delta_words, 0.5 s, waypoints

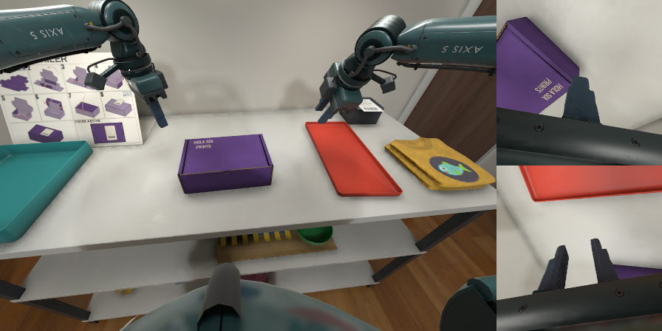R 208 238 483, -12 88 46, 5 47 -88, 32. L -226 236 432, 8 100 5, -66 1 75, 0. Base. Head -6 42. Camera 1191, 0 67 74, 100 0 0

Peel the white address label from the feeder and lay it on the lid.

R right 130 down 5 away 64 tipaway 12 cw 3 tipright 1 L left 47 down 10 near 42 cw 30 tipleft 6 open 1 B500500500
